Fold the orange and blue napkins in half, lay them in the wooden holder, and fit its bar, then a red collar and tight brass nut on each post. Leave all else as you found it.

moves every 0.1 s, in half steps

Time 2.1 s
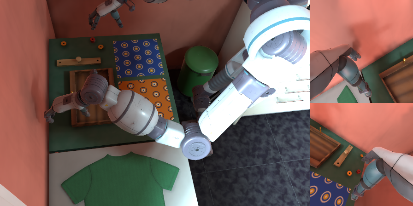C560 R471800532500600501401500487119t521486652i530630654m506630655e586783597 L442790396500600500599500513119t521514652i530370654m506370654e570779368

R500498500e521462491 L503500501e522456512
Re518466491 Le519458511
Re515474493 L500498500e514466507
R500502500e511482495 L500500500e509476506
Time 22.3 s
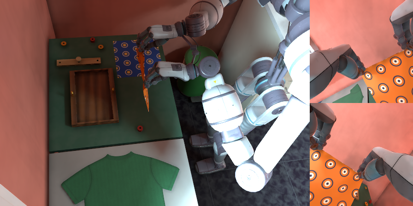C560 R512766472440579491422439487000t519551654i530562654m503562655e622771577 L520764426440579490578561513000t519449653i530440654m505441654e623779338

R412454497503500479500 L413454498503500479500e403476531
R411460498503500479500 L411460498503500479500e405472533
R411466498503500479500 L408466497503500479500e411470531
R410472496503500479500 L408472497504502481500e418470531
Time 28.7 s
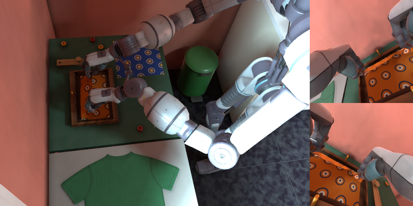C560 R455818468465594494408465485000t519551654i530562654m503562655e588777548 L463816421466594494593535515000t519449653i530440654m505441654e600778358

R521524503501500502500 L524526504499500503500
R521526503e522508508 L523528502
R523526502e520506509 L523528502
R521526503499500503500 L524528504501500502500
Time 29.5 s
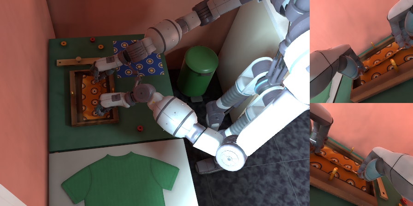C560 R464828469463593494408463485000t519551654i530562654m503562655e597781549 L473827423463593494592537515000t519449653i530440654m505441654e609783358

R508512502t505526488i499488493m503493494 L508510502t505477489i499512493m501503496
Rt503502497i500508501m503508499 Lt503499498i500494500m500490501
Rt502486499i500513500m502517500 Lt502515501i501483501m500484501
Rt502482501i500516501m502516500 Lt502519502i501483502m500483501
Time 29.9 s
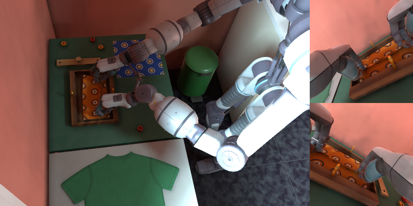C560 R465829469463593494408463485000t520552652i530568654m505567654e598781549 L474828423463593494592537515000t519449651i529435654m505434654e610783358

Rt501483501i500513500m501512500 Li500486501m501486500
Rt500493501i500506500m501504500 Lt501507501m500493500
Rt500496501 Lt500504500i500498499m500498500
Ri500499500 Lt500504500
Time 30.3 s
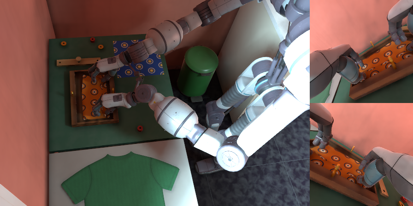C560 R465829469463593494408463485024t521537653i530582654m506581655e598781549 L474828423463593494592537515023t521463653i530419655m506419654e610783358

Rt500496501 Lt500505501
Lt500505501
hold
Rt500495501 L500504500t500505501
Lt500506501
hold
R500500500 L500502500
R500490500t500494501 L500492500t500507502
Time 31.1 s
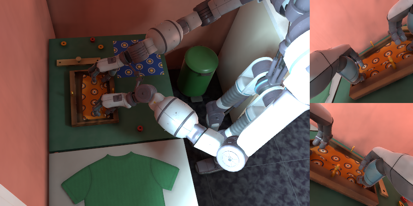C560 R465829469464593494408463485024t522536653i530581654m506581655e598781549 L474828423463593494592537515024t521463653i530419655m506419654e610783358

R498480501 L498482501
R488474503t500498500 L490474499
R477476505t500503499 L482472497t500498499
R469486508 L474484493t500496499
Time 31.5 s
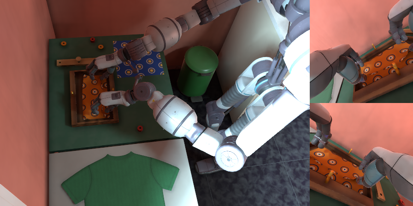C560 R462824470463593494408463485027t522533653i530581654m506581655e596780550 L471823423463593494592537515028t521468654i530419655m506419654e608782358

R465496508 L467496490t500496499
R468500509 L470500491
R475500506t500501500 L477500493e483490499
L488500496
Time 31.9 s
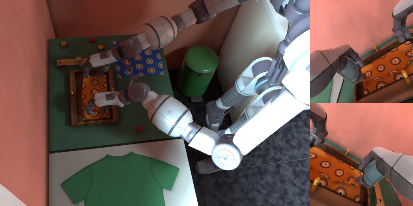C560 R456824472464593494408463485026t522535653i530581654m506581655e591778549 L465823421463593494592537515026t521466653i530419655m506419654e604781359

R498500501 L496500498
hold
hold
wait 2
R500502500 L500502500
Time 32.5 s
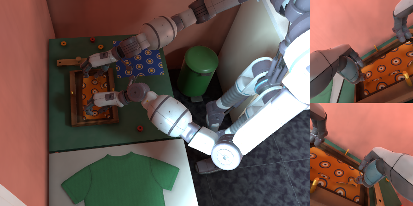C560 R456824472464593494408463485025t522535653i530581654m506581655e591778549 L465823421463593494592537515026t521465653i530419655m506419654e603780358

R498502501 L500502500
hold
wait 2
R502502499500500493500t500496500i500504500m500504500 L504502502502500492500t500503500i500496500m500496500
R502502499502500484500t500492500i500508500m500507500 L507500503504500483500t500507500i500493500m500492500
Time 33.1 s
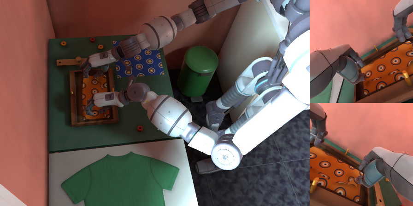C560 R456824472465594494408465485027t522534653i530582654m506582655e591778549 L466823421465594494592535515027t521466653i530418655m506418654e603780358

R501500497504500476500t500490500i500510500m500510500e456470509 L507498503504500476500t500510500i500490500m500490500
R502502496507500470500t500491500i500509500m500508500 L508500502505500471500t500509500i500492500m500492500
R502502499507500467500m500505500 L511502502506500468500m500495500
R502502499504498466500 L512502504506500465500
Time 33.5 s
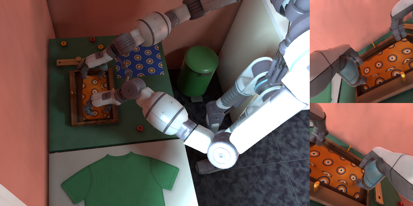C560 R457825472484599498403484485049t522524653i530593654m506592655e581772550 L469823422484599497597516516048t521476653i530408655m506408654e598777359

R503500498504498466500 L510500505506500465500
R502500499504500466500 L510498505504500466500e460476509
R502502496506500465500 L511500502504500466500
R502502496506500465500 L511500502506500468500
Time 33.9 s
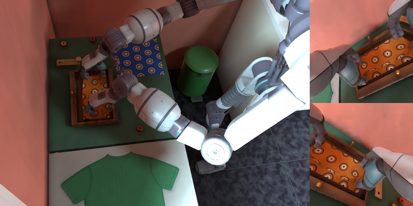C560 R459825472508600501402508484050t522523653i530594654m506593655e571767546 L472824423508600501598492516049t521477653i530407655m506407654e590773361

R501502494506500468500 L511502502507500467500
R502502499505500471500 L509502503506500468500
R502500499505500475500 L508500505503500475500
R500500500504500481500 L507500503503500482500
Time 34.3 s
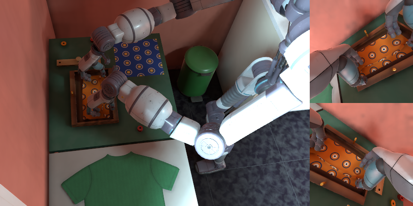C560 R461826471530595505406530485050t522523653i530594654m506593655e563763539 L475824424530595505594470515049t521477653i530407655m506407654e583769365

R500500500
hold
R502500499 L501500502500500500500
hold
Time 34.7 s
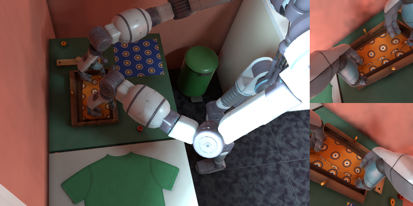C560 R461826471534594506407534485050t522523653i530594654m506593655e561762537 L476824424533594506593466515049t521477653i530407655m506407654e582768366

L500500500
hold
R506502501
R516502502
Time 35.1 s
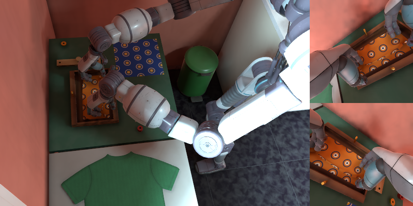C560 R462826471533594506407534485050t522523653i530594654m506593655e561762538 L476824424533594506593466515049t521477653i530407655m506407654e582768366

R525502505
R526502507
R527504509
R527506509
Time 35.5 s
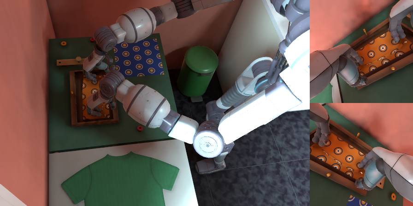C560 R467827473533594506407534485050t522523653i530594654m506593655e565764541 L476824424533594506593466515049t521477653i530407655m506407654e582768366

R526504507
R526504507
R527504509
R527502509
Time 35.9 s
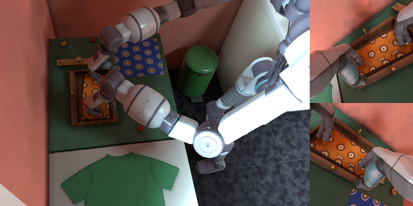C560 R473827474533594506407533485050t522523653i530594654m506593655e569765545 L476824424533594506593466515049t521477653i530407655m506407654e582768366

R527502509e512498523
R524502508e511498521
R517500508
R508500502499500498500
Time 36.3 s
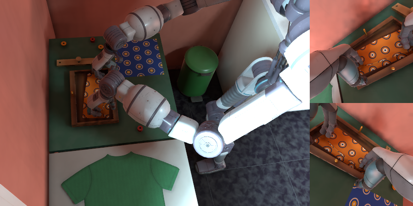C560 R477827476533594506407534485050t522523653i530594654m506593655e572766550 L476824424533594506593466515049t521477653i530407655m506407654e582768366

hold
hold
L500500500
L503504501
L508510502
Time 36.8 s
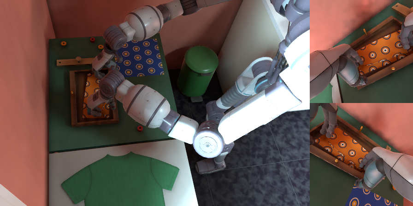C560 R477827476534594505407534485050t522523653i530594654m506593655e572766549 L476824424533594506593466515049t521477653i530407655m506407654e582769366

L514516500
L520512501
L523506502
L523500502
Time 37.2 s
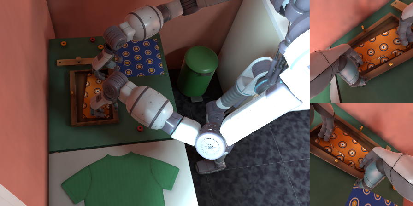C560 R477827476534594505407534485050t522523653i530594654m506593655e572766549 L480826424533594506593466515049t521477653i530407655m506407654e585771365

R501494502t500497500i500503500m500503500 L518494503t500502500i500498500m500498500
R501482502t500494500i500506500m500507500 L510482501t500506500i500494500m500494500
R507466503499500506500t500493500i500506500m500507500 L509464503500500504500t500507500i500493500m500493500
R517452508497500514500 L519452507497500514500e517502475
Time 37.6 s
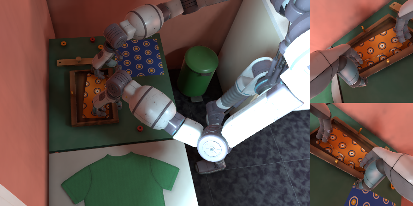C560 R477823476532595505407533485061t521518653i530599654m506599655e572765551 L482822424532595506593468515059t521482653i530402655m506401654e587771363

R530450514497500521500 L535450513495500522500e532510468
R539450516497500528500 L542450518496500527500i500499500
R537460517496500527500 L541458516496500527500
R528472513496500519500 L532472513497500521500
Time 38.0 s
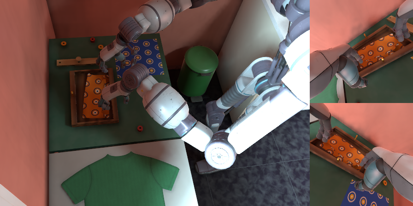C560 R484814479514599503402515484064t521515653i530600654m506601655e582764563 L490812427514599503598486516064t521484653i530400655m506399654e595774356

R516482506497500514500 L519484507498500511500
R506492501 L505494504
L500500500500500500500
hold
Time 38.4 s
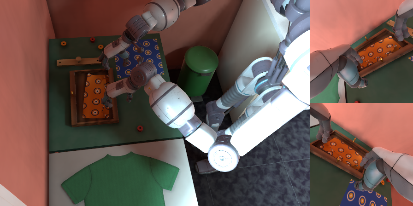C560 R485811479508600501402508484064t521515653i530600654m506601655e586764566 L492810428509600502598491516064t521485653i530400655m506399654e598776355

L500500500
hold
hold
R500500500 L501498502
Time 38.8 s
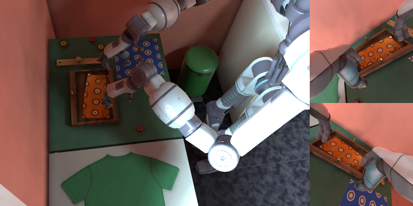C560 R485811479508600501402508484064t521515653i530600654m506601655e586764566 L492810428509600502598491516064t521485653i530400655m506399654e598776355

R500498500
hold
hold
hold
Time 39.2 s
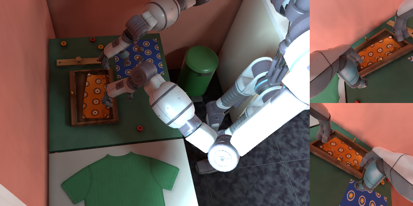C560 R485811479508600501402509484064t521515653i530600654m506601655e586764566 L492810428509600502598491516064t521485653i530400655m506399654e598776355

R513500509499500506500 L511500510499500506500
R526498522498500511500 L525498520498500511500
R543498534498500516500 L543498534496500517500
R555496541497500521500 L554494544497500521500
